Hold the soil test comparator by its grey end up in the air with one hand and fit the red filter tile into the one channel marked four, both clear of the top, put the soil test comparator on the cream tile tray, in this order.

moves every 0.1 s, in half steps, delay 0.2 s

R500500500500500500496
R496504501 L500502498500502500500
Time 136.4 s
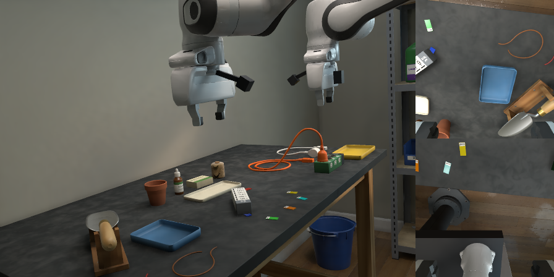C509 R585525530500600500553500585080e680459458 L499523457500600500447500415080e551464349

R487512504498502500492 L501502496500506500500
R472526509498506498500 L499504494498514500500
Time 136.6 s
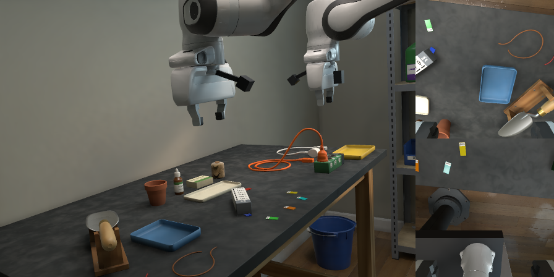C509 R585526530500600500553500585080e680459458 L499523457500600500447500415080e551464349

R455540515497510495496 L498510487498524500500
R440552518497512495500 L499514484496530497500
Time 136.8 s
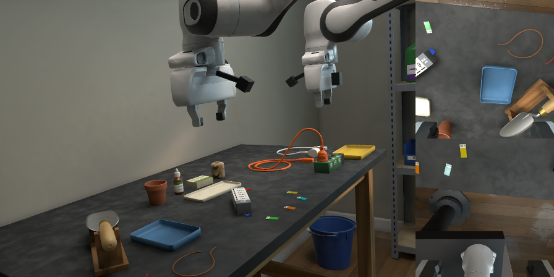C509 R583527530500600499554501584072e679459459 L499523456500600500444500417080e551464348

R431560521495514495495 L499514482496532497500
R429564524495514495500 L501514482496534499500
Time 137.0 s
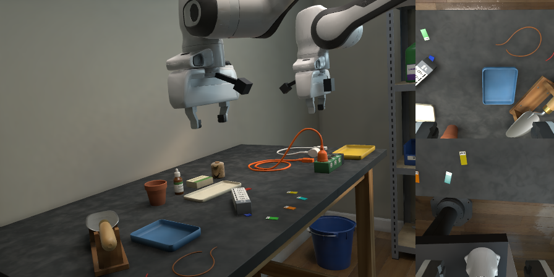C509 R577532532502600498558500582068e673457462 L499525455500600499436499424080e551464348

R427566524495514495496 L499514482498536500500
R427566522496514497500 L499514482498536498500
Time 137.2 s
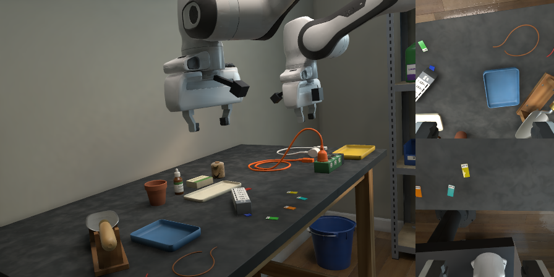C509 R570539534504600496562501578063e665456468 L499526453501600497426499433080e551464347

R427566522496514497496 L499514480496534497500
R427564524496514497500 L501514480496534499500
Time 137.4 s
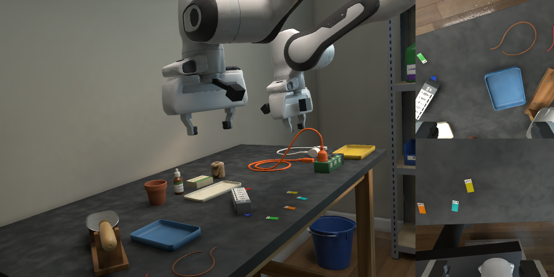C509 R561546537506600493566501575059e655457475 L499528451501600497417499444080e552463346

R427564524495514495496 L501514482496534499500
R427566524495514495500 L501514482496534499500
